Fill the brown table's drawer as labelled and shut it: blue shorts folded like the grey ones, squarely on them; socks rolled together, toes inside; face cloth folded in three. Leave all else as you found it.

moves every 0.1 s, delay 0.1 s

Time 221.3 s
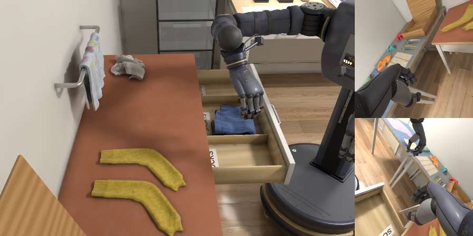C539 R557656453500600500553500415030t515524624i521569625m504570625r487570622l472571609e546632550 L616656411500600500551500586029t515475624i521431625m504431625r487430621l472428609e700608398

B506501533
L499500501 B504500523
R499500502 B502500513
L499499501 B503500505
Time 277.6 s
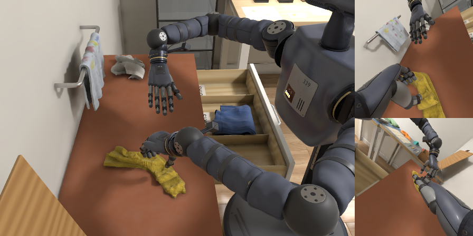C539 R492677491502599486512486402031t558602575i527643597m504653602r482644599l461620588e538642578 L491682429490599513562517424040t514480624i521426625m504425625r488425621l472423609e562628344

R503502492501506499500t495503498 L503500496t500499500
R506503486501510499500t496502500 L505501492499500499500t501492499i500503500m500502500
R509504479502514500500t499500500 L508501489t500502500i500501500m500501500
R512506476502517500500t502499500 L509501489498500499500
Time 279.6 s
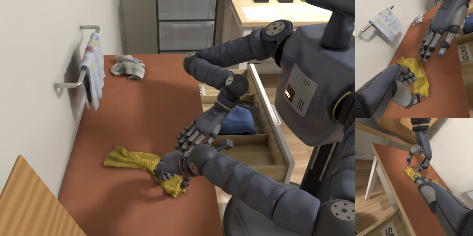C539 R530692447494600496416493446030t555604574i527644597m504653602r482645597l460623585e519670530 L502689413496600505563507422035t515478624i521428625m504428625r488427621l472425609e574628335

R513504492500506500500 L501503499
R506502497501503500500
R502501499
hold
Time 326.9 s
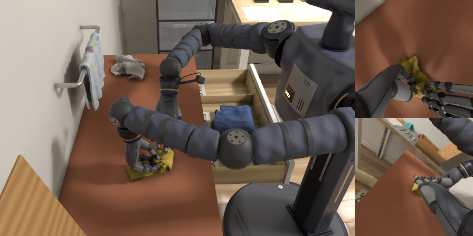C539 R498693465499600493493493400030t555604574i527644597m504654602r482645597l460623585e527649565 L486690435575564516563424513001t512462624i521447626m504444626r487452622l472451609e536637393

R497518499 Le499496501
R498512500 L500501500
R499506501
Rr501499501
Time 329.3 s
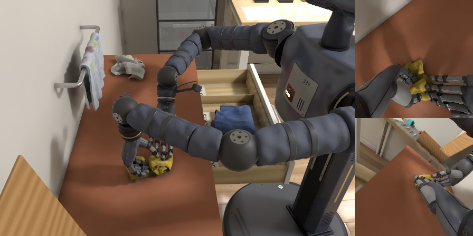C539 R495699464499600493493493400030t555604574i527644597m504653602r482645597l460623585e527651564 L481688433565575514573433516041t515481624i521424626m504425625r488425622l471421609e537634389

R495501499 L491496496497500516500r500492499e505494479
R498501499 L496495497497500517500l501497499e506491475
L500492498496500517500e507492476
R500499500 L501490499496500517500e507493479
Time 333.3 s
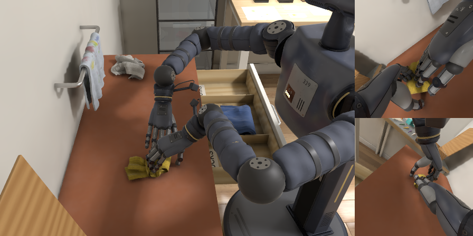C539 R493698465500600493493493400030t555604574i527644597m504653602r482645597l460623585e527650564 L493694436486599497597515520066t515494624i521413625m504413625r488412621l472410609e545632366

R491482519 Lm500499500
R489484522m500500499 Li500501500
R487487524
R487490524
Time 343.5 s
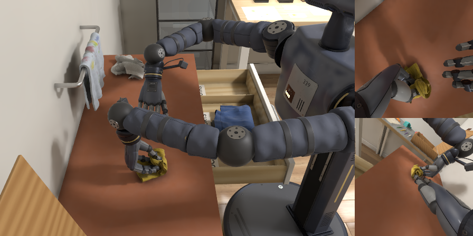C539 R485687481500600493493493400030t555604574i527644597m504653602r482645597l460623585e531645571 L485691434575564516563423514003t516466625i522448626m501449626r487453622l473451610e536635393

R512494490
R514494488
R514495486e497496498
R512497485
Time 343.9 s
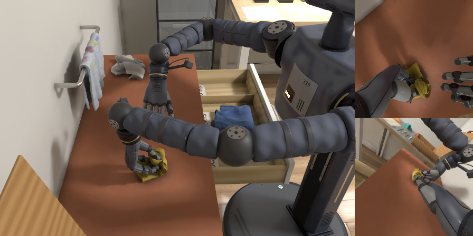C539 R490685478500600493493493400030t555604574i527644597m504653602r482645597l460623585e531645571 L485691434575564516563423514003t516466625i522448626m501449626r487453622l473451610e536635393

R511499484 L500500500
R509502481
R508503479500500501500
R506504483
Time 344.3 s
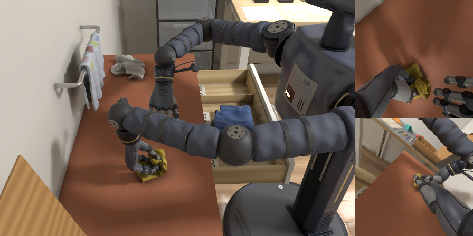C539 R494684471500600493493493400030t555604574i527644597m504653602r482645597l460623585e529645568 L485691434575564516563423514003t516466625i522448626m501449626r487453622l473451610e536635393

R503506488
R501510494
R500514497
R499518498
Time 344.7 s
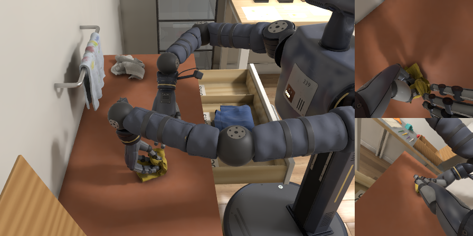C539 R496688465499600493493493400030t555604574i527644597m504653602r482645597l460623585e526647565 L485691434575564516563423514003t516466625i522448626m501449626r487453622l473451610e536635393

R499520499
R499517500
R499512500
hold
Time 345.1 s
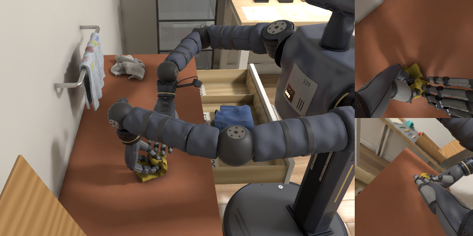C539 R495695464499600493493493400030t555604574i527644597m504653602r482645597l460623585e527650564 L485691434575564516563423514003t516466625i522448626m501449626r487453622l473451610e536635393

R500502500r500499501
hold
Rr500498502
Rm499500501
L499498500500500501500t504464483i498519491m503508495r500496500l499496500
Rr500498502 L498497500500500502500t501485494i499503497m502498497r500489500l498490500
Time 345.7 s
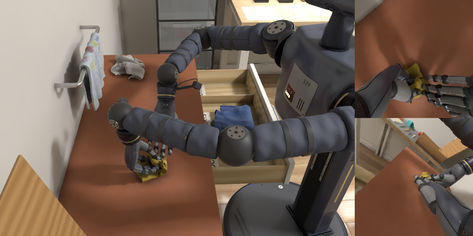C539 R495696464499600492493492401030t555604574i527644597m505654601r483646596l460623585e527650564 L485691434575564516563423514003t516466625i522448626m501449626r487453622l473451610e536635393

Rm500499502 L498497499500500503500t499503499i500489500m501488499r500487500l499484500
Rr500498502 L498497498500500503500t499507499i501488499m501487499r500485501l500488500
Rm500499501 L498497498500500503500t499509500i500490498m502489500r500491500l500493500
Rr500500501 L498498499500500503500t499508500m503494500r500494500l501495500
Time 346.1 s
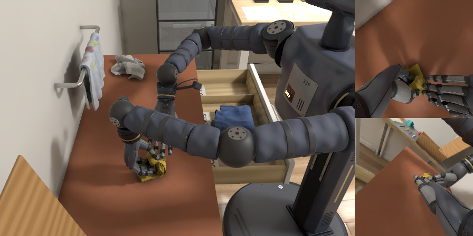C539 R495696464499600493493493400030t555604574i527644597m504653602r482644598l460623585e527650564 L484689433572568516566426514018t515469624i521436626m503436625r487438622l472436610e536634391

Rm500501498r500501499 L498498500500500502500t500502500i500499500m501499500
Rm500500499 L498498499499500502500i500501501m500502500
L499498499t501493499i500499500m499501500r500502500l500501500
R500500500 L500499499500500501500t501487497i500503499m500502499
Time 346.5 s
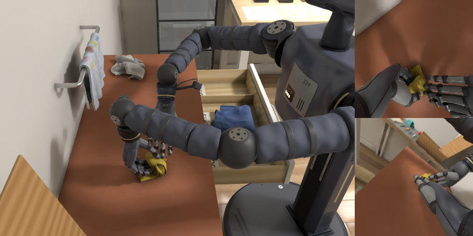C539 R495696464499600493493493400030t555604574i527644597m504653602r482644598l460623585e527650564 L483689433570570515568429515025t515473624i521433625m504433625r487434622l472432610e537633390

Lt502482495i500506498m500503499l500502500
L500500500
Lt500494498i500503499
R499500500 L498500500500500502500t499504502i500497501m500496501r500496500l500496501
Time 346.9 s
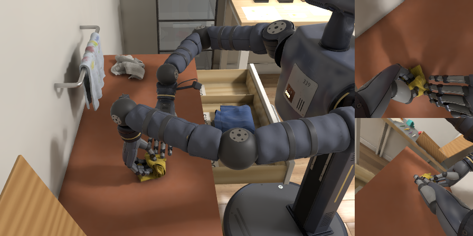C539 R495696464499600493493493400029t555604574i527644597m504653602r482645598l460623585e527650564 L483689433569571515569429515007t516459621i521437624m504436624r487436622l472434610e537633389

R497500499 L495499498499500504500t499521504i500485502m500485501r500485501l500486501e500493497
R495500499 L490497496498500508500t499534503i500476501m500479501r500479500l500478500e501492494
R493501499 L487496496498500512500t500532501i500478500m500482500r501483500l499479498e502493489
R491501498500500499500 L488495497497500515500t500520500m500487500r501487499l501488498
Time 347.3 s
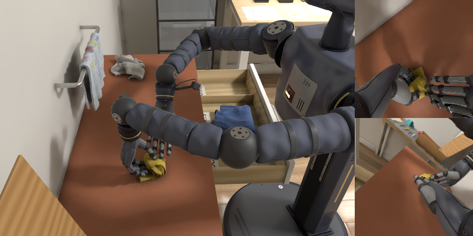C539 R494697464499600493493493400029t555604574i527644597m504653602r482645597l460623585e526651564 L480688432564575514574434516037t515475624i521424626m504423626r487424623l472421611e537631388

R490501498 L492494496496500516500r500493499l501495498
R490500499 L496492497497500517500m500497500
R491499498 L499490498497500518500
R493499498 L501489499497500518500r500499500l500500501
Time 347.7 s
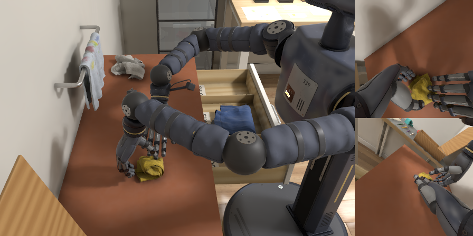C539 R490697464500600493493493400029t555604574i527644597m504653602r482645598l460623585e525651561 L476686431545589509587454518070t515495624i521411625m504411626r487411622l473409608e539628380

R495500499 L502489500497500517500l500501501
L505489500496500517500l500501500
R499500500 L509490501496500517500e508487484
L513491502497500516500l500499500
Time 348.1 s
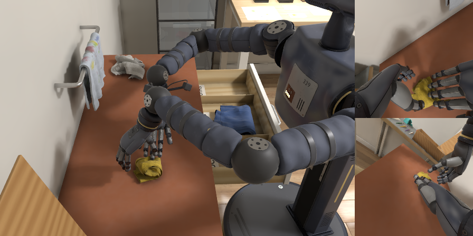C539 R487697463500600493493493400029t555604574i527644597m504653602r482645598l460623585e524651560 L476682430519598504596480520070t515495624i521411625m504411625r487410622l473410609e543624371

L516491503497500515500
R500500500 L515493503498500512500
L511496502499500508500
L505498501500500504500
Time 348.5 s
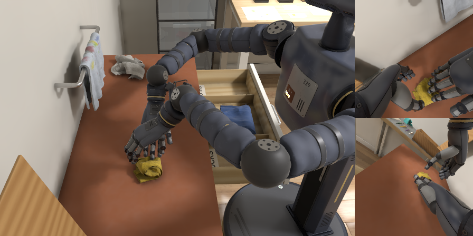C539 R487697463500600493493493400029t555604574i527644597m504653602r482645598l460623585e524652560 L481678431495600499598505521070t515495624i521411625m504411625r487410622l473409608e546620365

L502499500500500501500
L500500500
hold
hold
hold
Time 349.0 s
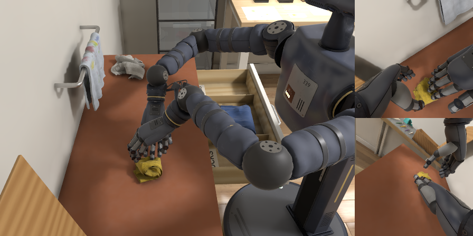C539 R487697463500600493493493400029t555604574i527644597m504653602r482645598l460623585e524652560 L482678431493600499598507521070t515495624i521411625m504411625r487410622l473409608e546620365

L500500497501500500500
L499500493502500501500
L497501487505500502500
L496501483507500502500
L495501481508501502500
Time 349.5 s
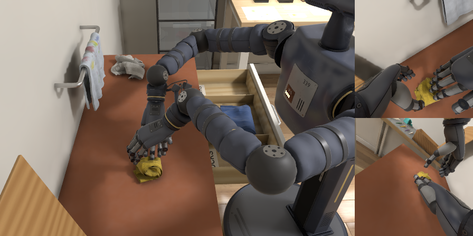C539 R487697463500600493493493400029t555604574i527644597m504653602r482645598l460623585e524652560 L481678428491600504597507521070t515495624i521411625m504411625r487410622l473409608e550622359

L494501482508501502500
L494502483509501502500e515507480
L494502483509500503500e516506480
L495503484509500503500
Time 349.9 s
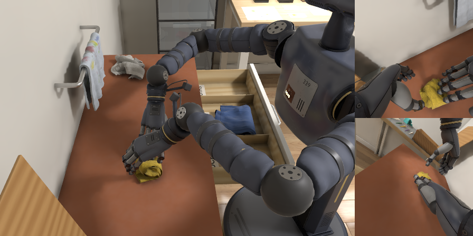C539 R487697463500600493493493400029t555604574i527644597m504653602r482645598l460623585e524651560 L479678421489598515598508521070t515495624i521411625m504411625r487410622l473409608e554625352

L495506485511501503500
L493509485512501503500
L493512485513501504500
L494515488514501504500
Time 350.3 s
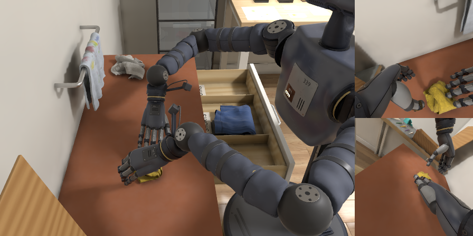C539 R487697463500600493493493400029t555604574i527644597m504653602r482645598l460623585e524651560 L476681414484593533597509521070t515495624i521411625m504411625r487410622l473409608e563632343

L495516492513501503500
L496515500508501502500
L497514507
L498509513
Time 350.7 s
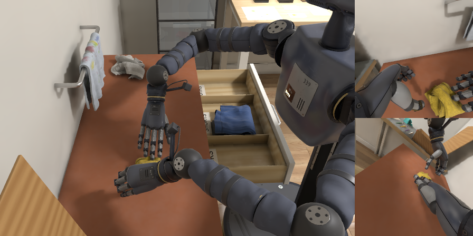C539 R487697463500600493493493400029t555604574i527644597m504653602r482645598l460623585e524651560 L474687412481586546597510521070t515495624i521411625m504411625r487410622l473409608e567638341

L498504514
L497502516e490501509
L497501516
L497500513
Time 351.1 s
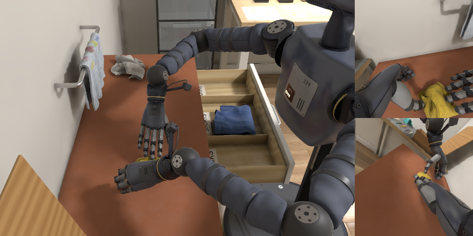C539 R487697463500600493493493400029t555604574i527644597m504653602r482645598l460623585e524651560 L472690419481586547597510521070t515495624i521411625m504411625r487410622l473409608e562640346

L498500509
hold
L500500501
hold
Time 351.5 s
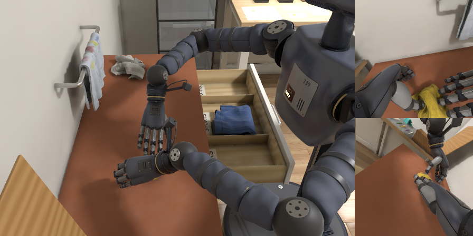C539 R487697463500600493493493400029t555604574i527644597m504653602r482645598l460623585e524651560 L472690423481586547597510521070t515495624i521411625m504411625r487410622l473409608e560641347

hold
L501500503t500505500i500495500m500495500r500495500l500496498
L502500505t500509500i500491500m500491500r500491500l500492497
L502499501
L503498493t500506500l500496498
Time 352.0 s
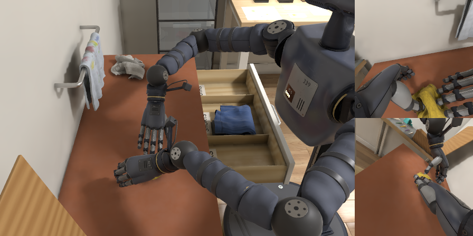C539 R487697463500600493493493400029t555604574i527644597m504653602r482645598l460623585e524651560 L472690424481586547597510521082t515501625i521404625m504405626r487404622l473404606e560641348

L505495487499500500500
L506492485496500499500t500501500
L507488487492499498500l500501501
L507485491489499497500e497477499
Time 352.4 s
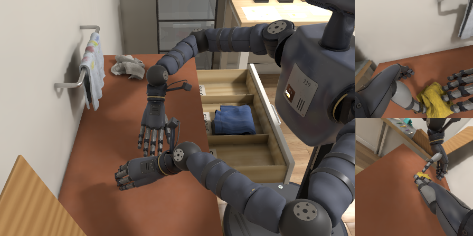C539 R487697463500600493493493400029t555604574i527644597m504653602r482645598l460623585e524651560 L475687418482589541597510521088t515505624i521402625m504402625r487401622l472401605e563637344

Re499497501 L507486497488499496500l500500501
L506487502487499496500l500499500
L506489506488499496500
L506491509488499496500
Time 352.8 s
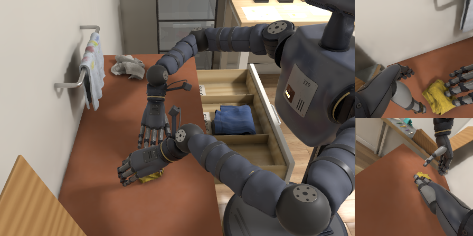C539 R487697463500600493493493400029t555604574i527644597m504653602r482645598l460623585e524651560 L477682417486596526597509521088t515505624i521402625m504402625r487401622l472402606e560630346

L506492514488499496500
L506493519489499496500
L505494522489500497500
L504495523490500497500
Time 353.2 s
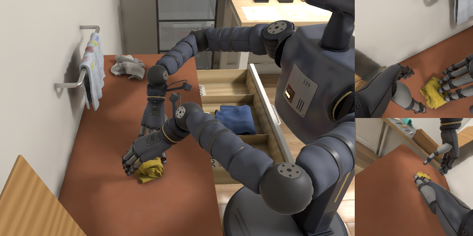C539 R487697463500600493493493400029t555604574i527644597m504653602r482645598l460623585e524651560 L480678424492599507598507521088t515505624i521402625m504402625r487401622l472401605e551623357

L504498519492499498500
L502499514495499499500
L501499507498500499500
hold
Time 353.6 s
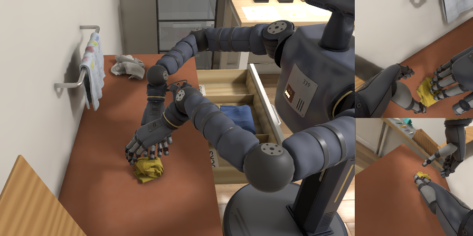C539 R487697463500600493493493400029t555604574i527644597m504653602r482645598l460623585e524651560 L481678430495600499598506521088t515505624i521402625m504402625r487401622l472401605e546621364

hold
hold
L500503500t500504500i500495500m500495500r500495500l500497498
L500506501500500499500t500507499i500492499m500492500r500493500l500494497
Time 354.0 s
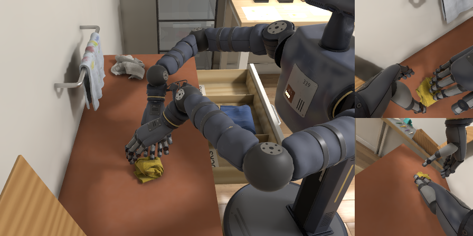C539 R487697463500600493493493400029t555604574i527644597m504653602r482645598l460623585e524651560 L481678430495600499598505521090t515506624i521400625m504401626r487400622l472401605e546621364

L500511501500500498500r500493500
L500514502501500497500l500497499
L500516502501500497500e498505503
L500518501501500498500
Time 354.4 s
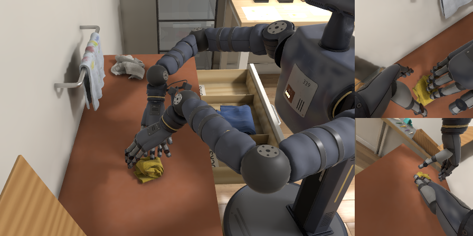C539 R487697463500600493493493400029t555604574i527644597m504653602r482645598l460623585e524651560 L481683431498600500598502521096t515512623i521394624m504394626r487393622l472396602e546623365

L500518501500500499500
L500518501500500499500
L500517500
L500516500
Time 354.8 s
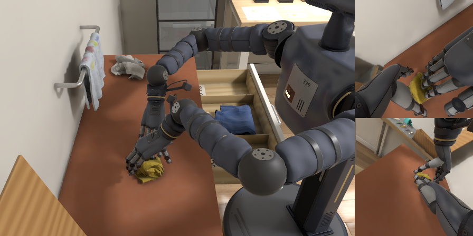C539 R487697463500600493493493400029t555604574i527644597m504653602r482645598l460623585e524651560 L481692431500600500598500521096t515512623i521394624m504394626r487393622l473397603e545628366

L500511500
L500507500
L500503500
hold
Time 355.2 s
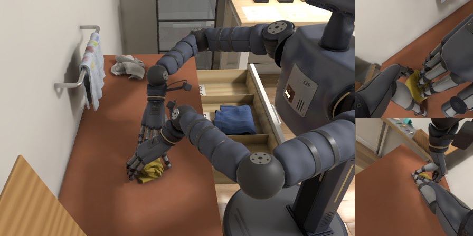C539 R487697463500600493493493400029t555604574i527644597m504653602r482645598l460623585e524651560 L481695431500600500598500521096t515512623i521394624m504394626r487393622l473397603e545630367

hold
R500495500
R500490502
R498486507500500501500
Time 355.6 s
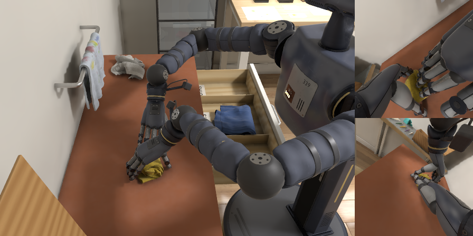C539 R487695463500600493493493400029t555604574i527644597m504653602r482645598l460623585e524650560 L481695431500600500598500521096t515512623i521394624m504394626r487393622l473397603e545630367

R497484513
R495485521
R493487527
R494487529500502500500
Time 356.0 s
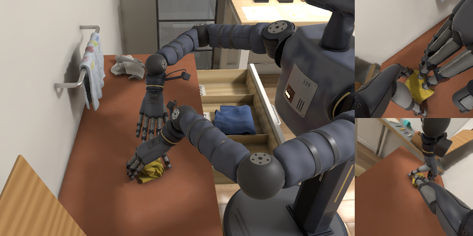C539 R485688472499600493493493400029t555604574i527644597m504653602r482645598l460623585e527647566 L481695431500600500598500521096t515512623i521394624m504394626r487393622l473397603e545630366

R497487528501505500500
R499486526501508499500
R499485525501510499500 L500500500
R499484525501510499500
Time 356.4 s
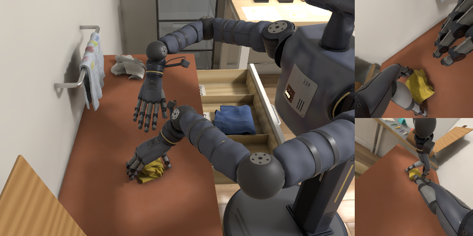C539 R484683482499600494484494401029t555604574i527644597m504653602r482645598l460623585e531644572 L481695431500600500598500521096t515512623i521394624m504394626r487393622l473397603e545630366

R500484525502510499500
R500484525502510500500
R500483525501510500500
R500483525501511499500
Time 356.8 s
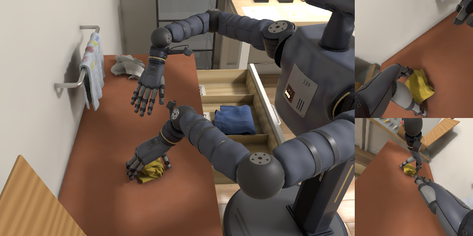C539 R484676493499600496469496405029t555604574i527644597m504653602r482645598l460623585e538639579 L481695431500600500598500521096t515512623i521394624m504394626r487393622l473397603e545630367

R501483524502511499500
R501482524502510500500
R502481524501510500500
R502482524501510499500
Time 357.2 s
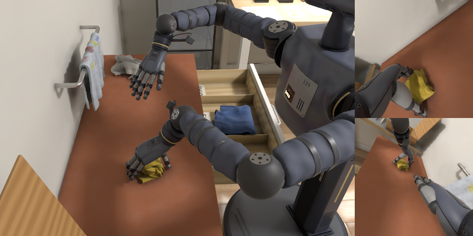C539 R484668504499600498454498411029t555604574i527644597m504653602r482645598l460623585e545634584 L481695431500600500598500521096t515512623i521394624m504394626r487393622l473397603e545630367

R502483522501509499500
R501487516501506499500
R501492510501504500500
R501496504
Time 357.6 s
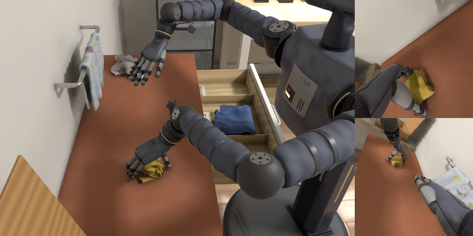C539 R484662513500600499444499417029t555604574i527644597m504653602r482645598l460623585e551631588 L481695431500600500598500521096t515512623i521394624m504394626r487393622l473397603e545630367

hold
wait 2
Lt500487501i500508501m500508500r500508500l500507504
Lt500483501i500512501m500511500r500512500l500510505
Lt500485501i500513501m500511500r500512500l500510505
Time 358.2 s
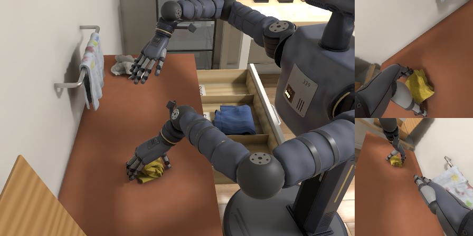C539 R485661513499600500443500418029t555604574i527644597m504653602r482645598l460623585e552630588 L481695431500600500598500521096t515510623i521396625m504396626r487395622l473399604e545630367

Lt500488500i500512500m500511500r500512500l500511503
Lt500486500i500512500m500512500r500512500l500511502
Lt500486500i500511500m500512500r500512500l500513501
Lt500494500i500511500m500512500r500512500l500509500
